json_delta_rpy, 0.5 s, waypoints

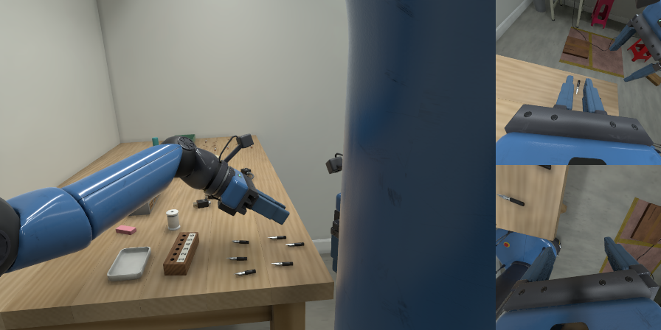R 479 -331 42, 11 -3 -99, 51 -85 8, 94. L 586 -201 74, 9 -81 -58, -99 -13 3, 21. Camera 29 -151 343, 96 1 -29, 0 -100 -5

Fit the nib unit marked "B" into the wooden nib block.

{"right": {"position": {"x": 0.0, "y": 0.0, "z": -0.2}}, "left": {"position": {"x": -5.1, "y": -27.7, "z": -26.9}, "rotation": {"roll": -8.7, "pitch": -2.9, "yaw": -4.4}}}
